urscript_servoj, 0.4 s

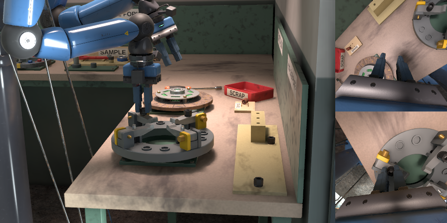R joints -25 -19 115 0 -96 136, 296 -114 109, 0 0 -100, 93 -36 0, 18. L joints -25 -14 125 1 -87 140, 400 67 208, 38 -19 -91, -85 -45 -27, 30. Torso joints 845. Base. Camera 227 -1557 511, 9 96 -28, 99 -10 -2
servoj([-0.4416, -0.3267, 2.0100, -0.0018, -1.6823, 2.3789]) # right
rq_move(207) # right
servoj([-0.4303, -0.2397, 2.1867, 0.0099, -1.5117, 2.4397]) # left
rq_move(173) # left
set_torso([0.845])
set_base([0.000, 0.000, 0.0000])

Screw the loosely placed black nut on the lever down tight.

servoj([-0.4381, -0.3289, 2.0108, -0.0019, -1.6813, 2.8836]) # right
rq_move(167) # right
servoj([-0.4315, -0.2398, 2.1866, 0.0095, -1.5107, 2.4409]) # left
set_base([0.000, 0.000, -0.0001])
